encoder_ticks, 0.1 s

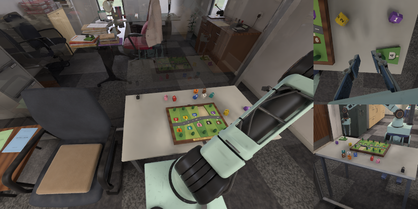R joints 64 50 0 71 1 59 -83, 302 -548 825, 0 2 -100, 32 -95 -2, 38. Torso joints 280. Base. Camera -4 126 1411, 63 -8 -77, -12 -99 0
2772,2620,2043,2857,2060,2725,1102,38,280,0,0,2048

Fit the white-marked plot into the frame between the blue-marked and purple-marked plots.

2774,2708,2018,2689,2080,2800,1186,38,280,0,0,2048
